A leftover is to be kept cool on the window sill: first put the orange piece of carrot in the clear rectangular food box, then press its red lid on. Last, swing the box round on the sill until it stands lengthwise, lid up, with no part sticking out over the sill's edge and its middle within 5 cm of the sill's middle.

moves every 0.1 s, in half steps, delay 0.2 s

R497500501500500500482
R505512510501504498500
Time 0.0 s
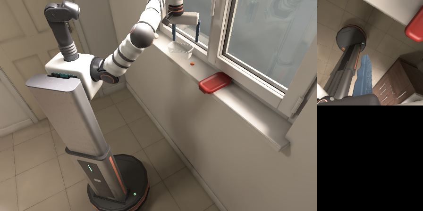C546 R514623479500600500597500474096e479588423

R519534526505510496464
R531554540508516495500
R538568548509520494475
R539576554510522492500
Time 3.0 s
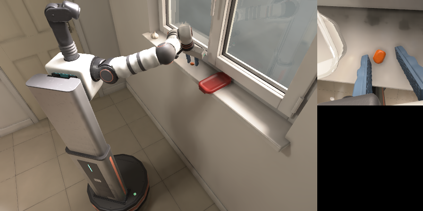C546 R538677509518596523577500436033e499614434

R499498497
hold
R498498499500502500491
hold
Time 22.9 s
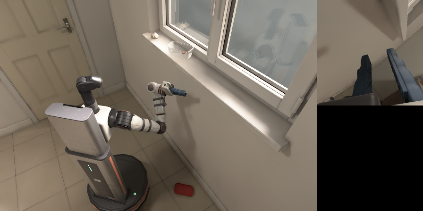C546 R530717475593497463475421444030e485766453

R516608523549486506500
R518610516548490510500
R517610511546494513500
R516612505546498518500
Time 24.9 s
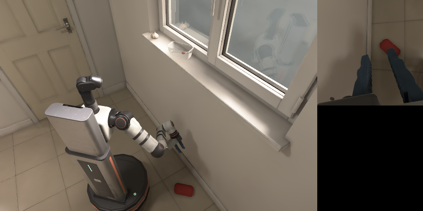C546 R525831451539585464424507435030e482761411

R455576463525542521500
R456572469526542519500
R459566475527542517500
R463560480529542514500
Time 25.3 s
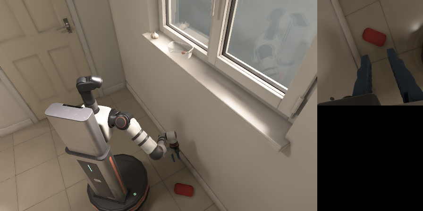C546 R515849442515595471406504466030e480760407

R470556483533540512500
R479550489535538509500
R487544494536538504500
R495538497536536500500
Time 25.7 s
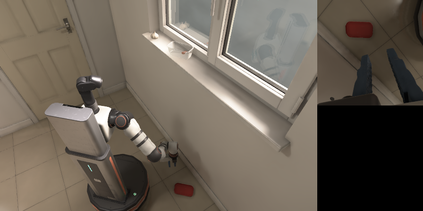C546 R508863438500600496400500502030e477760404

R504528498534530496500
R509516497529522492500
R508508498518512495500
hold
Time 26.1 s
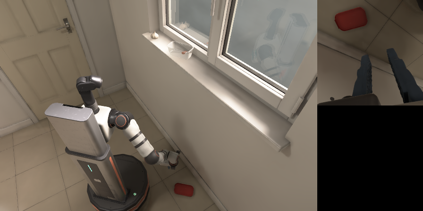C546 R509869438504598518402500522030e474761401

hold
hold
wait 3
R501500503
hold
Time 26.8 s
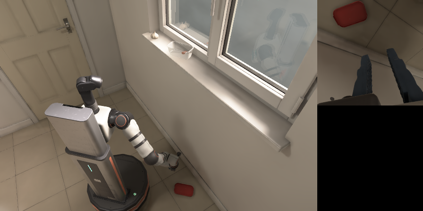C546 R510869437505598520403500523030e474761401

hold
hold
R499500502
R499506502e500508500
R499514502e500516500
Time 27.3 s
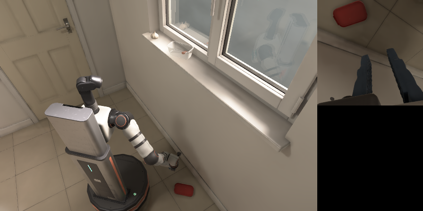C546 R510869438505598520403500523030e473761401

R499522502e500524500
R499530502e500532500
R500538500e500540500
R500544500e499546502
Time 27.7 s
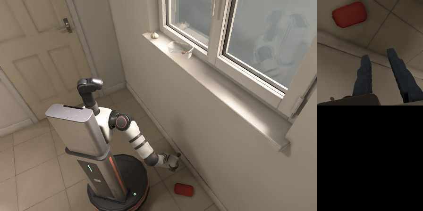C546 R510874438505598520403500523030e473767401

R499548502e495552504
R497548501e494552506
R500542500e498544503
R500538500e502540501
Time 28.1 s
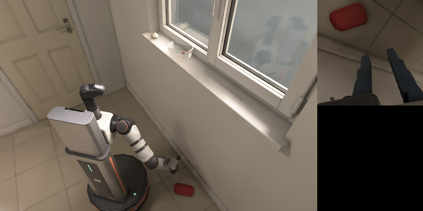C546 R510885438504598520403500523030e472778402

R500538500e500540500
R499536502e500538500
R499538502e499540502
R500538500e500540500
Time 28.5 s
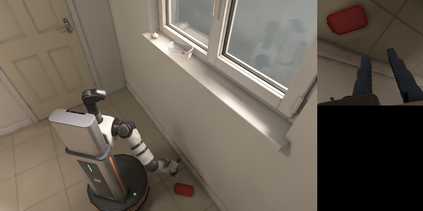C546 R510895438505598520403500523030e473786402

R500538500e500540500
R500538500e500540500
R499536502e500540500
R499536502e500538500
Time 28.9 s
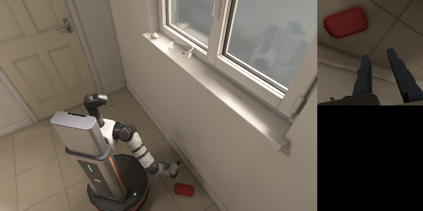C546 R510903438505598520403500523030e472795402

R500536500e500538500
R500536500e500538500
R500536500e500538500
R499536502e500538500
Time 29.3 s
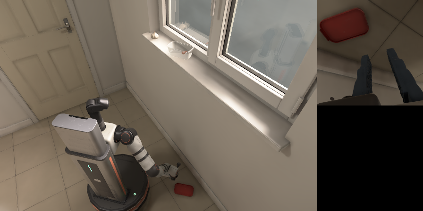C546 R510911438505598520403500523030e473804402

R499538502e499540502
R500538500e499540502
R500536500e500538500
R500536500e500538500
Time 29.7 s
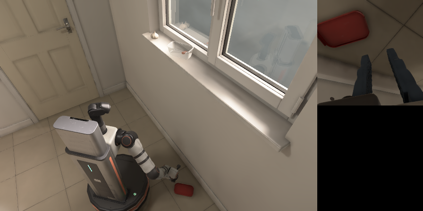C546 R510920438505598520403500523030e472812402

R498534499e501536498
R497536501e501538498
R499538502e500542500
R500540500e499542502
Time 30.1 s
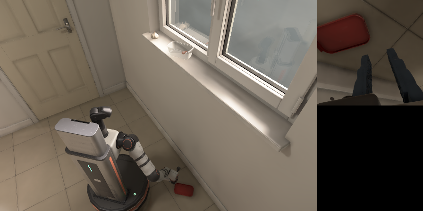C546 R510928438505598520403500523030e473821402

R500538500e500540500
R499538502e500540500
R500538500e500540500
R500536500e501538498
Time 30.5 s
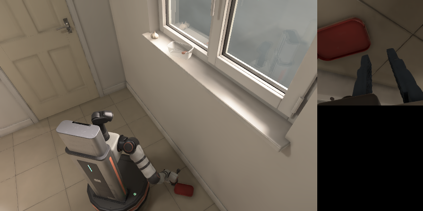C546 R510937438505598520403500523030e473830402

R500530500e505532496
R500524500e506524494
R500516500e502518497
R499508502e500510500
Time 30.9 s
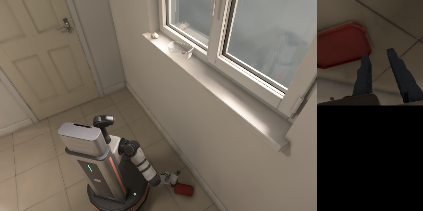C546 R510944438505598520403500523030e474836401

hold
hold
R501502498
R504516498
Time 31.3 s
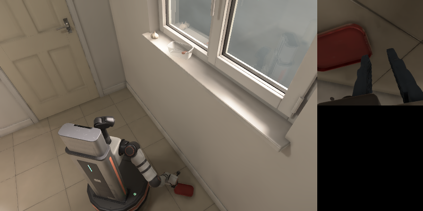C546 R510945438505598520403500523030e474837401

R507530497
R508534498498498499500
R508534498
R504530498500498500500
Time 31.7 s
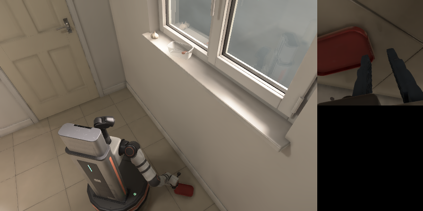C546 R511951437505598520403500522030e472843405

R501524498
R501522498
R500520500498500499484
R494512501
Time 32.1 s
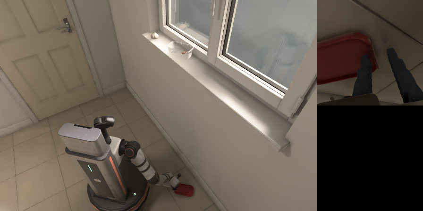C546 R512957437504598521402500521030e470849412

R492504502500502500471
R494498501
R494500501500500500500
R497500501
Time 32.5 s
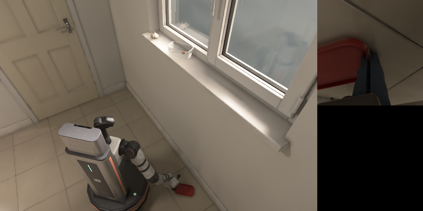C546 R511959437505598520402500522003e469850413

hold
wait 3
R499494502
R499488502e501488503
R500480500e500480507
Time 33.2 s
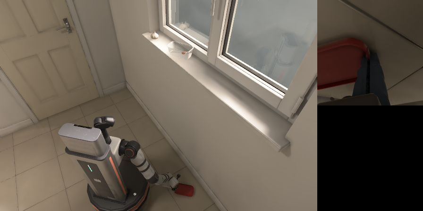C546 R510958438505598520402500522002e469850412

R500472500e498472506
R498464499e499466502
R498458499e500460500
R500452500e502454494
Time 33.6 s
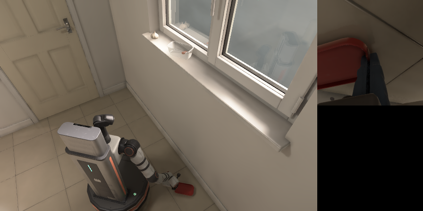C546 R510951437505598520402500522002e469844413

R499448502e503452488
R499450502e501454491
R500458500e500460500
R500460500e501462503
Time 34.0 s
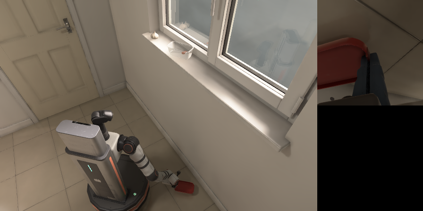C546 R510941437505598520402500522002e469833410

R499460502e499462502
R499462502e499462504
R500460500e499462502
R498460499e499462502
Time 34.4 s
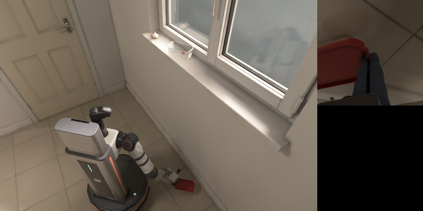C546 R510932438505598520402500522002e469824411

R498458499e500460500
R499460502e501462503
R500460500e499462504
R500458500e501460503
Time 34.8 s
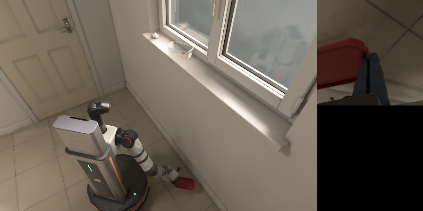C546 R510924437505598520402500522002e469815411

R499456502e501458498
R499458502e500460500
R500460500e499462504
R500460500e499460504
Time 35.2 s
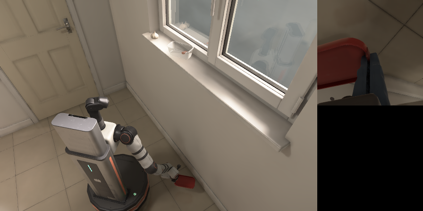C546 R510914437505598520402500522002e469806411

R499458502e500460500
R499460502e500462500
R500460500e500462500
R500460500e500460500
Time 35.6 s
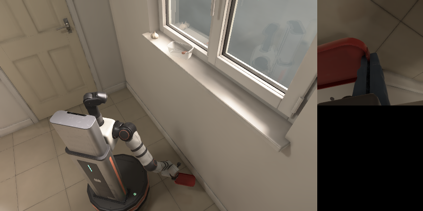C546 R511906438505598520402500522002e469797411

R498460499e499462502
R497458501e499460502
R499458502e499460504
R500456500e501458503
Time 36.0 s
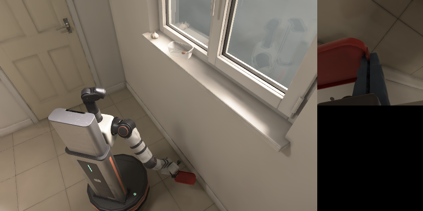C546 R510897437505598520402500522002e469788411

R500456500e501458503
R499458502e499460504
R499464502e499464509
R500470500e497470515
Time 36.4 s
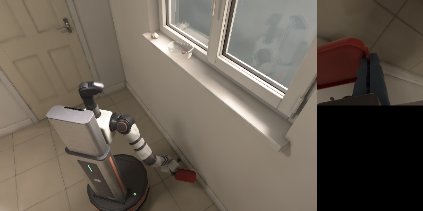C546 R511887437505598520402500522002e469779411

R500478500e500478512
R499486502e501488503
R499492502e501496498
hold
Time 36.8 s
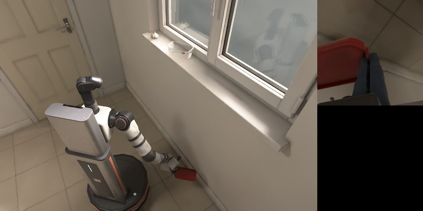C546 R510882438505598520402500522002e469774413

hold
hold
R487486506491488506500
R472474510482474512500
R467464507477466514500
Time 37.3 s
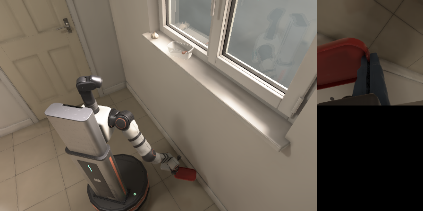C546 R509881438502598518402499518002e469773412

R466454504472462510500
R476446501469462504500
R484442499466460497500
R494436498466460490500
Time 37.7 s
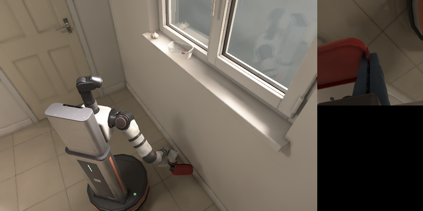C546 R503871439493600497401493491002e471769407

R503428502468462484500
R512420508471464479500
R520414513473466473500
R525408521477468466500
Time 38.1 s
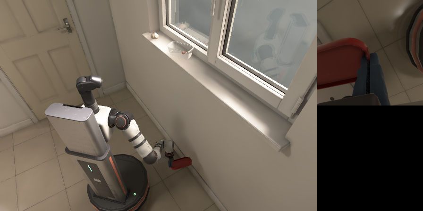C546 R504853440512595471408500461002e472765404

R526402526482470462500
R526396529484472459500
R525394531487476458500
R523392531490480457500
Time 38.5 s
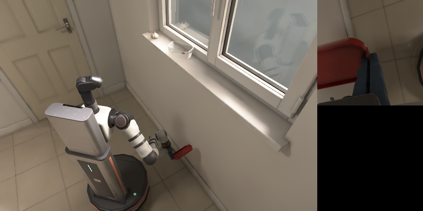C546 R509831446545582466422518440002e471765402

R519390529491482458500
R514390526491486458500
R511388524490488457500
R505386518485490457500
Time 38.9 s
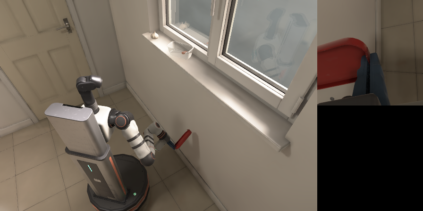C546 R513810451569566468436533430002e466768403

R496384514481492456500
R487388513471496460500
R478390512462502463500
R471390512456508464500
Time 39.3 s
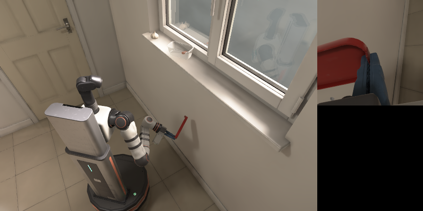C546 R511782455587533464453537420002e456778409

R467390514456510469500
R465390513456514472500
R465390513459518471500
R467388514464522472500
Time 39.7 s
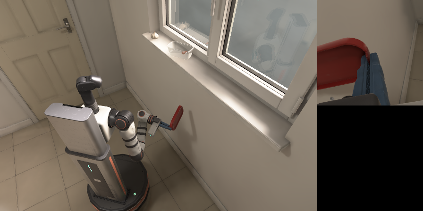C546 R505760457588504453453523415002e448785423

R470386514465524473500
R473386511469524470500
R478386507475524469500
R482384505480524468500
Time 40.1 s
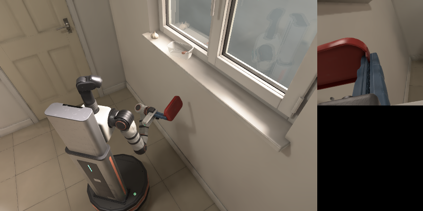C546 R498733459574471440440512421002e457785436

R484382502484522466500
R481382500482524465500
R478384497482528465500
R475386502481532466500
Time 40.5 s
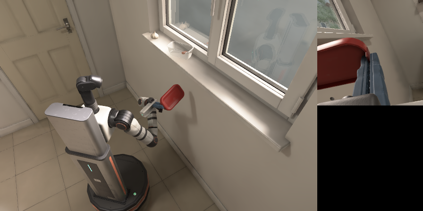C546 R495711459555450433432518429002e477775442

R475390510479534467500
R483400522475536469500
R495408537469536475500
R518424557463532483500
